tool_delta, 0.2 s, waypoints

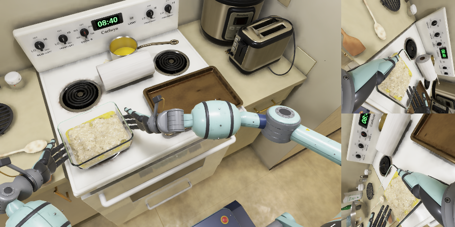R -175 685 389, -96 10 -27, -11 74 67, 30, tips 56 104 75, 27 143 97, 4 154 101, -18 145 97. L -299 681 310, 78 10 61, 46 -75 -47, 30, tips 55 -104 74, 27 -143 97, 4 -154 101, -18 -143 99. Camera 821, 1 84 55, 100 -2 0

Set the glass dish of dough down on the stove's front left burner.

R490482514512501500485t500500500i502491509m501478519r503488511 L497505517488500502485t500500500i501509509m501528522r502509508
